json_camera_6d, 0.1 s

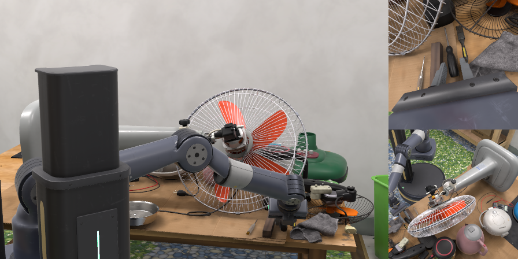R 281 286 1720, 5 53 84, 100 3 -8, 34. Camera 683, 1 -98 -22
{"arm": {"position": [0.281, 0.286, 1.720], "rotation": [0.065, -0.845, 0.530, 0.997, 0.028, -0.078], "gripper": 0.034}}

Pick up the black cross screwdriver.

{"arm": {"position": [0.281, 0.286, 1.720], "rotation": [0.065, -0.846, 0.530, 0.997, 0.027, -0.079], "gripper": 0.034}}
